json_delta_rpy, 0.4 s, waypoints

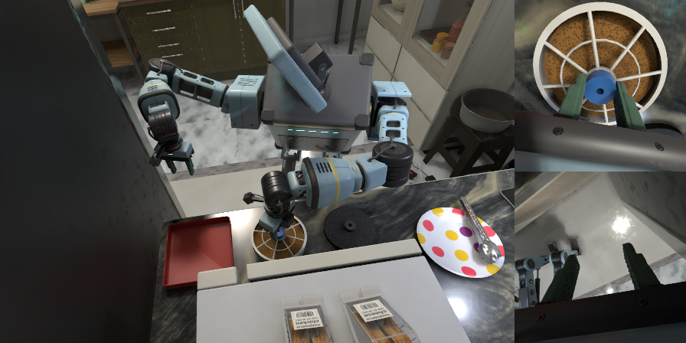R 366 -430 966, 0 0 -100, 0 -100 0, 56. L 529 -73 920, 0 0 -100, -90 43 0, 34. Base. Camera 960 9 1703, -63 -18 -75, -19 98 -8

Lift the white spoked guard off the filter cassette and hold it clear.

{"right": {"position": {"x": -0.2, "y": -0.1, "z": -0.1}}, "left": {"position": {"x": -0.1, "y": 0.6, "z": 20.4}, "rotation": {"roll": 0.0, "pitch": 0.0, "yaw": -0.1}, "grip": 0.22}}
